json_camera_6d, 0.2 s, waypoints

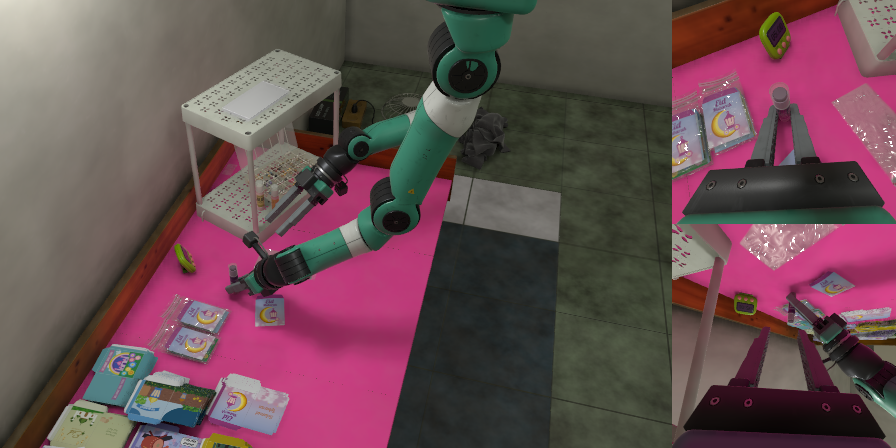R -130 -1 1545, -70 71 7, 52 58 -62, 40. L -222 135 1561, -58 23 78, 60 -53 60, 17. Base. Camera 1162, 1 -75 -66
{"right": {"position": [-0.130, -0.001, 1.545], "rotation": [0.483, 0.403, 0.778, 0.521, 0.582, -0.625], "gripper": 0.040}, "left": {"position": [-0.222, 0.135, 1.561], "rotation": [-0.548, -0.819, -0.168, 0.599, -0.525, 0.604], "gripper": 0.017}, "base": [0.000, 0.000, 0.000]}

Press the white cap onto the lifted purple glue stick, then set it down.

{"right": {"position": [-0.128, -0.003, 1.545], "rotation": [0.477, 0.407, 0.779, 0.521, 0.583, -0.624], "gripper": 0.040}, "left": {"position": [-0.223, 0.145, 1.564], "rotation": [-0.556, -0.813, -0.175, 0.578, -0.529, 0.621], "gripper": 0.007}, "base": [0.000, 0.000, 0.000]}
